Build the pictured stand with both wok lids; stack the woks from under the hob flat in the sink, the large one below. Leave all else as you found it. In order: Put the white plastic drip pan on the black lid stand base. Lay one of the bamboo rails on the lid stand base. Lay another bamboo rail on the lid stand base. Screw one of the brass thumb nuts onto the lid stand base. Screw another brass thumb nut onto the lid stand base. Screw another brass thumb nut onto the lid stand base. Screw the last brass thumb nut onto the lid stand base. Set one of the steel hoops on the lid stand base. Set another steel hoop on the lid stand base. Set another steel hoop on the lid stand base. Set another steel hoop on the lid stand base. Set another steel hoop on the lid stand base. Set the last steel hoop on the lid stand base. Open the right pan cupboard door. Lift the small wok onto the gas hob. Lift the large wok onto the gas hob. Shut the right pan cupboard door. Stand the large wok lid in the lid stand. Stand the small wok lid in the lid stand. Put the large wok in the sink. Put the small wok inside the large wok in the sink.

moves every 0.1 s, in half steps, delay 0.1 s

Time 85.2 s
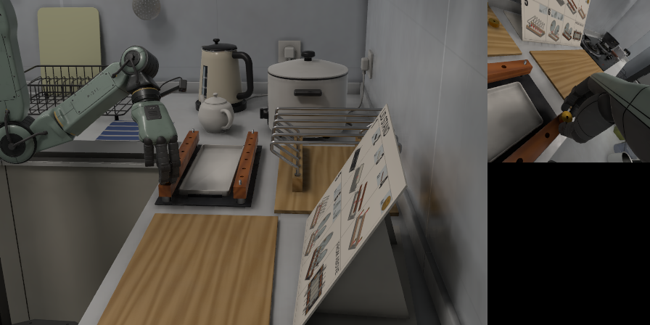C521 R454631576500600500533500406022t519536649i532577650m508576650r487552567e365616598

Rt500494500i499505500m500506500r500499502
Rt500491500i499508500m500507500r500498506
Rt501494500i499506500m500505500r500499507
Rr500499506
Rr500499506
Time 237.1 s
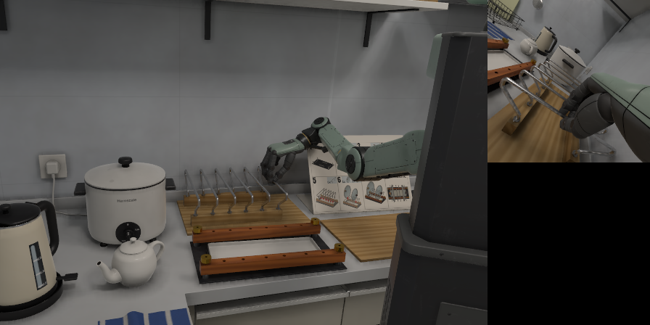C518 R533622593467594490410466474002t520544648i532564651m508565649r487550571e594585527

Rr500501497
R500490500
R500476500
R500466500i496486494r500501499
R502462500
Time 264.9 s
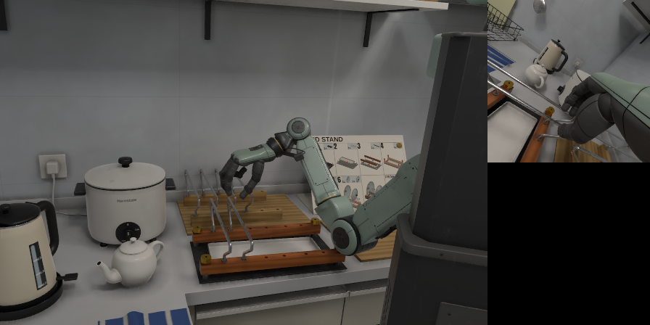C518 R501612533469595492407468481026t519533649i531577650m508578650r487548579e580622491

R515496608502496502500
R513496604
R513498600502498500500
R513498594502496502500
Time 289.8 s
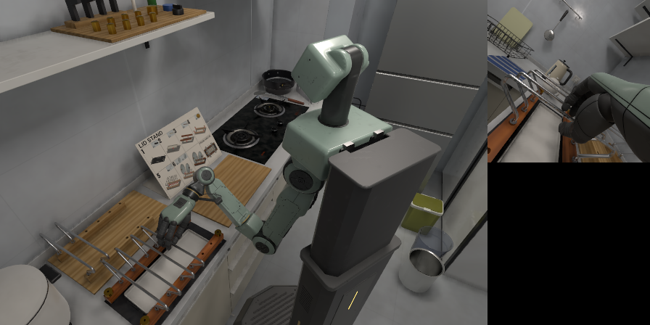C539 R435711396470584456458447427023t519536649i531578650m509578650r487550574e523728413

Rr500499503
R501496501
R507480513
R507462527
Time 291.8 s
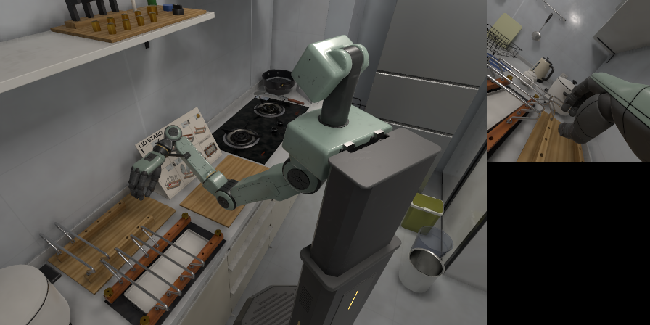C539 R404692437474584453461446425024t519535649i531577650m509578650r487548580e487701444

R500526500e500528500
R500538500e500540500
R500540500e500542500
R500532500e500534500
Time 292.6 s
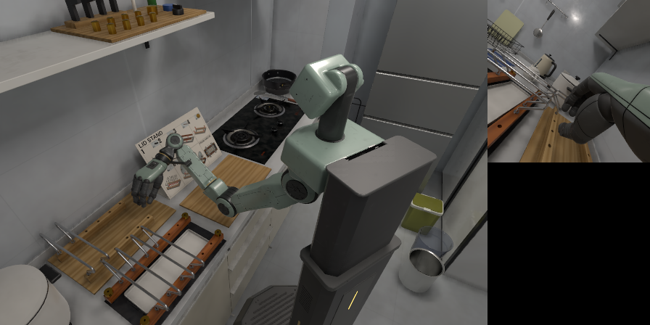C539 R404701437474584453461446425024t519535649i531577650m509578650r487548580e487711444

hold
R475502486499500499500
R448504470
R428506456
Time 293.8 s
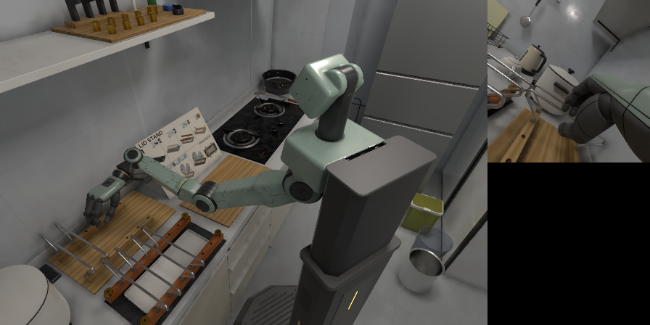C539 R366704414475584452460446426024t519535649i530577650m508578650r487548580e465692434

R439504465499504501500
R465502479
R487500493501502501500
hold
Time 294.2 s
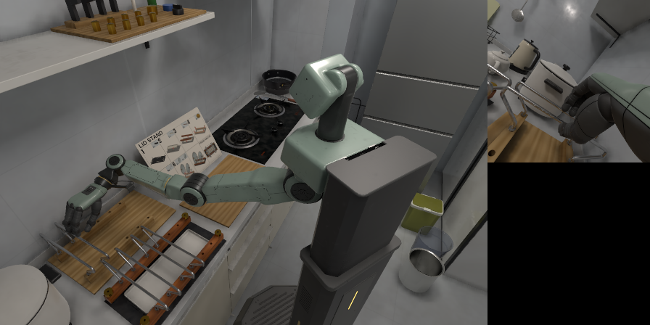C539 R354705406475584452459446427024t519535649i530577650m508578650r487548580e457680431

hold
hold
hold
R500500503
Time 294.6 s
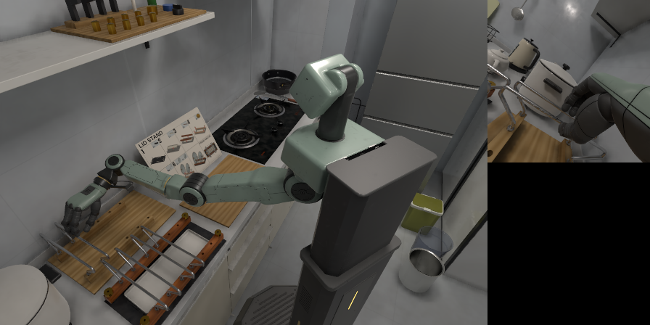C539 R353705406474584452459446426024t519535649i530577650m508578650r487548580e457680431

R499500501
R499500501
hold
hold
R497512492
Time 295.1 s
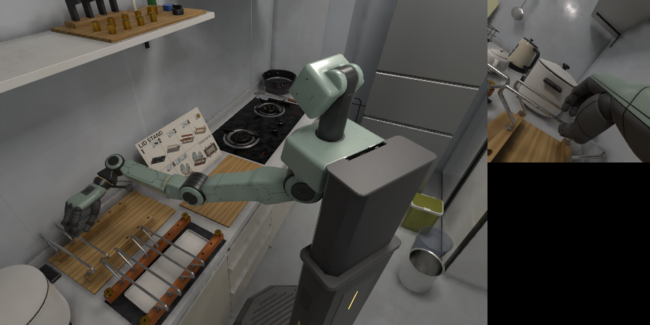C539 R353705406474584452459446426024t519535649i530577650m508578650r487548580e457680431

R494524486
R493528484
R493522487
R496512493
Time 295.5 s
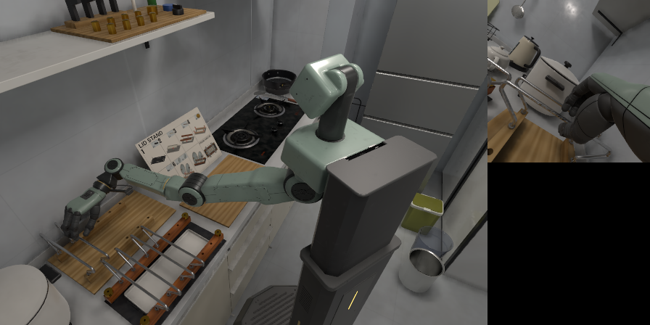C539 R352710404475584452459446426024t519535649i530577650m508578650r487548580e456679430

hold
hold
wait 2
Rt500503500i500496500m500496500
Rt500505500i500495500m500495500
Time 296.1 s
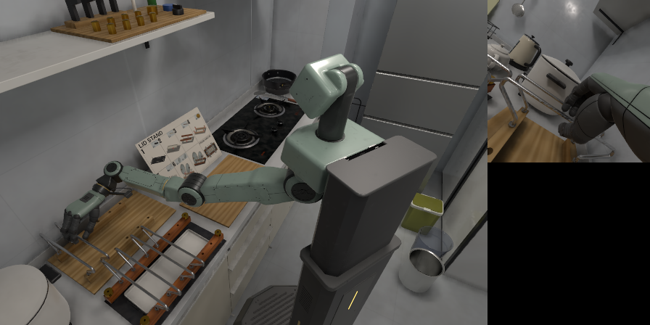C539 R351711403474584452459446426024t519535649i530577650m508578650r487548580e456679429

Ri500494500m500495500
Rt500504500i500494500m500495500
Rt500504500i500494500m500495500
Rt500504500i500494500m500495500
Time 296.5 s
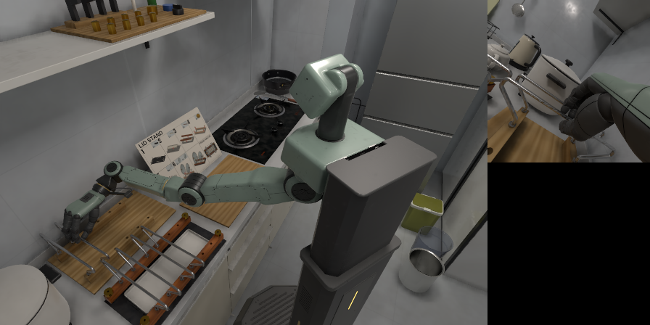C539 R351711403474584452459446426012t519540649i531570650m508571650r487548580e456679429

Rt500504500i500494500m500495500
Rt500504500m500495500
Rt500499500i500499499m500497500
Rt501509497i499494498m499496498r500500499
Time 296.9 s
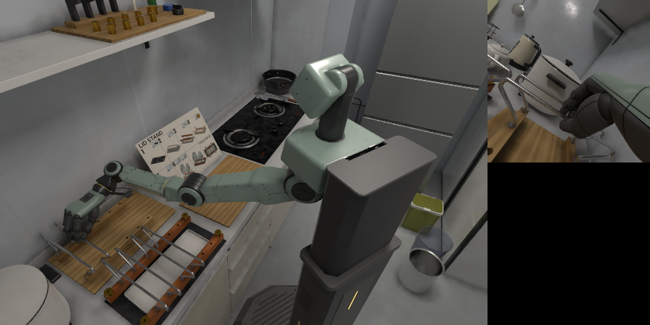C539 R351711403474584452459446426005t519542649i531566651m509566651r487548580e456679429

Rt502519493i498490496m499493495r500500496
Rt503527490i497487495m499490494
Rr500500496
Ri497487495m499490495r500500497
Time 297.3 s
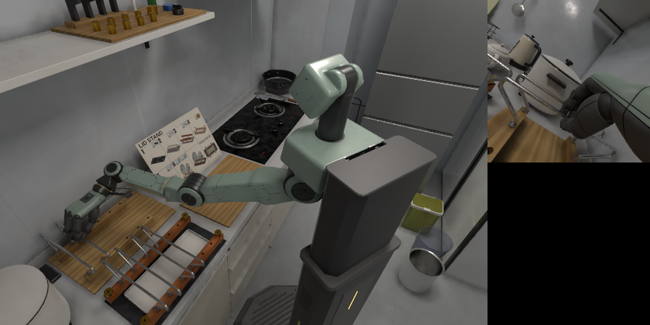C539 R351712403474584452459446426001t520545648i531564650m508565649r487549576e456679429

Rr500500497
Rr500501497
Ri497489496m499493497r500501497
Rr500501497
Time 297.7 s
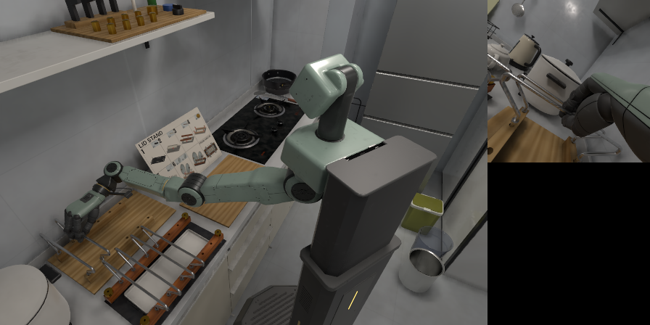C539 R351711403474584452459446426000t520551646i531561649m508560647r487549572e456679429

Rr500501497
Rt502519492i497489495r500501497
R500490500r500501498
R500476500r500501498
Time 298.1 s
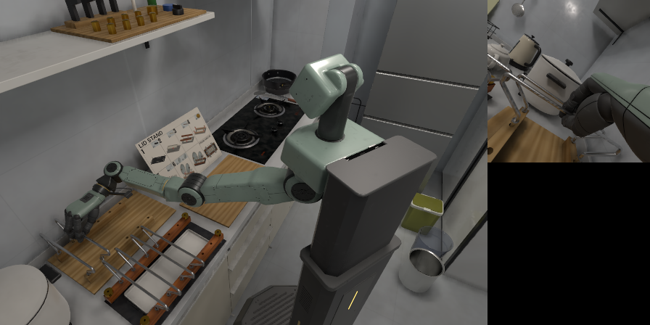C539 R351711403474584452459446426000t520551647i530560649m507560647r487551568e456679429

R501464501
R503460500
R501462501
R500464500
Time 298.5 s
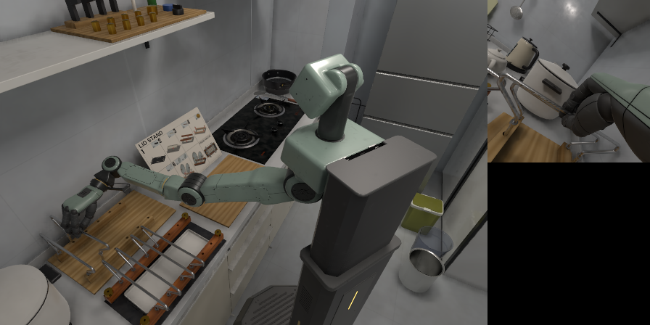C539 R351704403474584452459446426000t519551647i530560649m507560647r487551567e456679429

R500472500m500493497
R501486499
hold
hold
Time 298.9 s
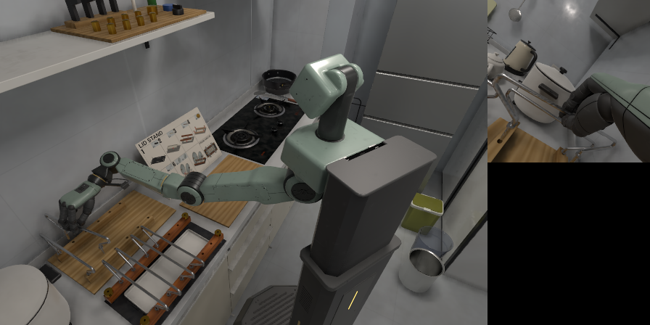C539 R351700403474584452459446426000t520551647i530560649m508559648r487551567e455678429

hold
R504466501t502517493i497490496m499494497
R510432501t502516494i498491497m499495497
R523422503t502514495i498492497
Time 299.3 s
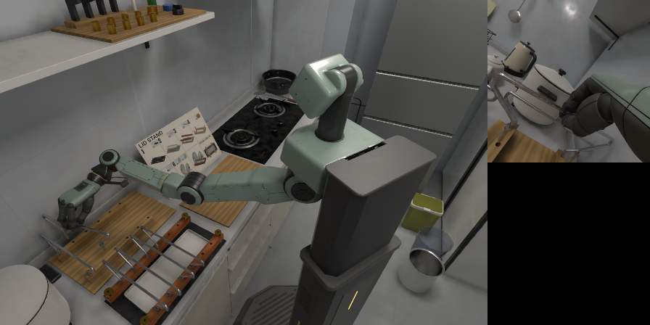C539 R352695403474584452459446426000t520551647i530560649m508560648r487551567e455678429

R537430503500502500500m499496498
R548442503t502513495
R559460503500502500500
R568474503i498493497m500496498
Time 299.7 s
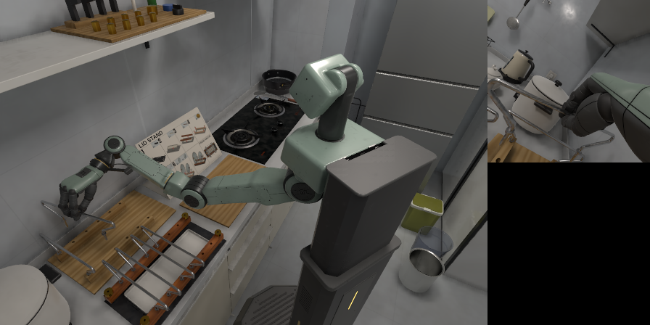C539 R360681404473584453458446427000t520550647i531560649m507560648r487551567e458682430

R575484504499502499500
R585494506500504497500
R592502504500504497500
R598504504499502499500t501512495
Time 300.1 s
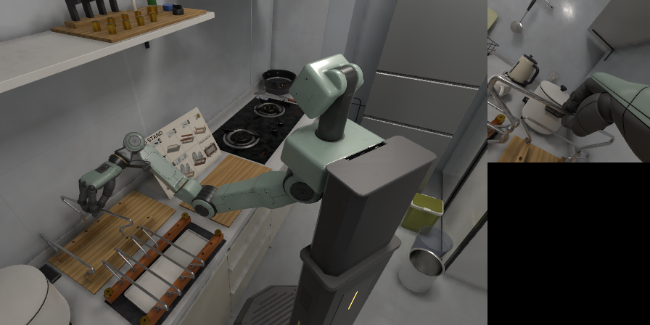C539 R378678405472585455456447428000t520550647i531560649m508560648r487551567e466696431

R600504507499502499500
R603504507500504497500
R603504507500504497500t501512496
R605504506499502499500
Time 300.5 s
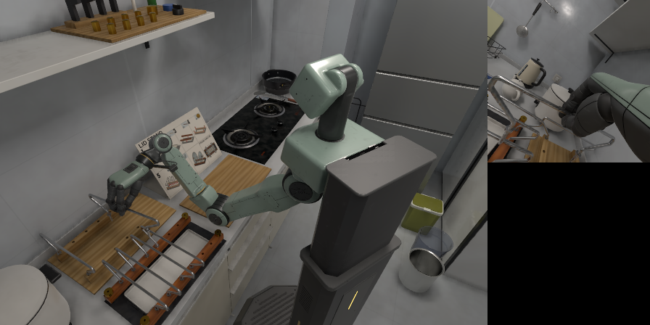C539 R400679406470585456453447430000t520550647i531560649m508560648r487551567e478709431

R605506506500502497500
R603506507500502497500
R600512507500504497500
R598526507
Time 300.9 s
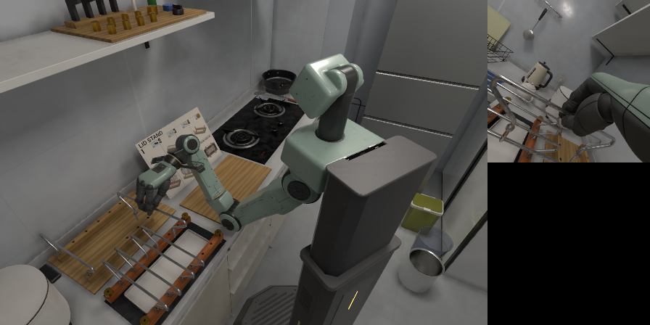C539 R422681408469585457450447431000t520550647i531560649m508560648r487551567e490719432

R589544504500502497500
R571566503
R548580503499500499500
R525582503
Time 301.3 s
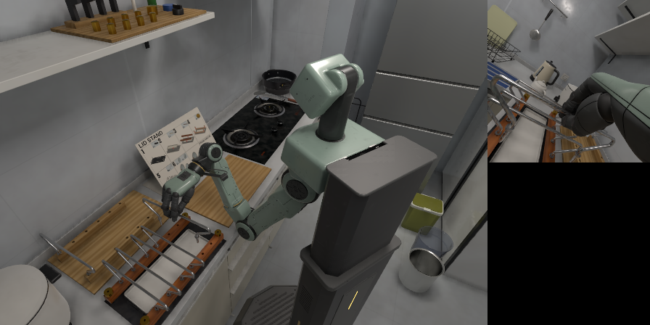C539 R440692409468585458448448432000t520550647i531560649m508560648r487551567e506729429

R510566501
R503534500501500499500
hold
R500498500
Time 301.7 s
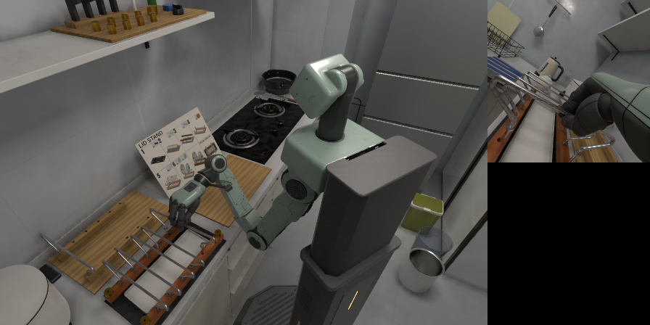C539 R442704409468585458448447433000t520550647i531560649m508560648r487551567e517735422

hold
hold
R500500500501502499500
R500500500500506497500
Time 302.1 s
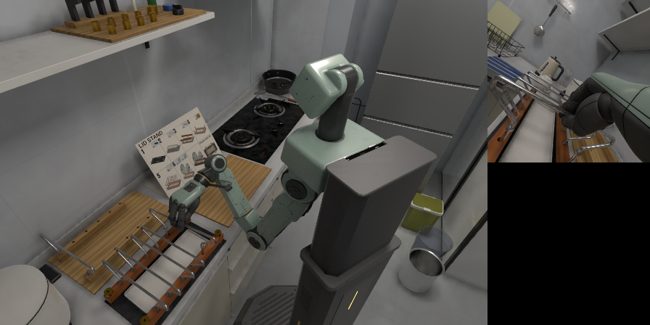C539 R442704409468585459448448433000t520550647i531560649m508560648r487551567e517735422

R501500499500506497500
R501500499501506499500
R501500499501506499500
hold
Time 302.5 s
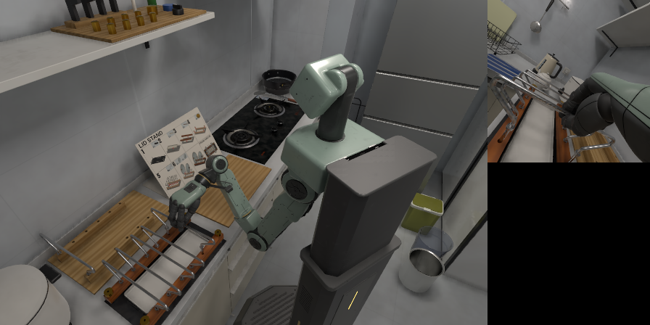C539 R442704409468586461444449435000t520550647i531560649m508560648r487551567e518736421

hold
R500504500500502500500
R500508500
R500510500499502499500
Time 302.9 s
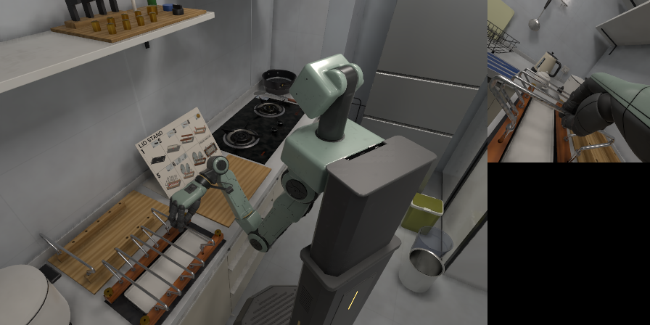C539 R442705409468586461442450436000t520550647i531560649m508560648r487551567e519736421

R500508500
R500506500
hold
hold
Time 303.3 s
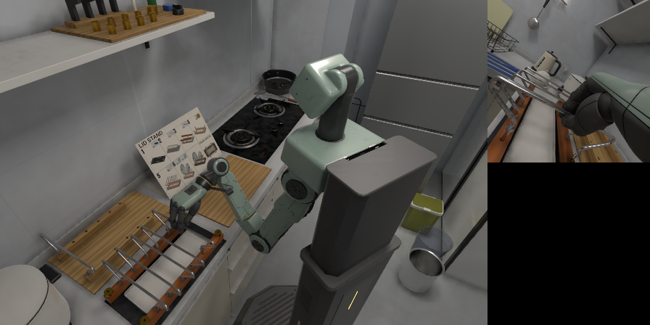C539 R442706409468586461442449436000t520550647i531560649m508560648r487551567e520737420

hold
R500512500t502519493i497490496m500494497
R500524500t503520491i497489495m499493496
R503528500t503520491
R501528501i496490495m499492496
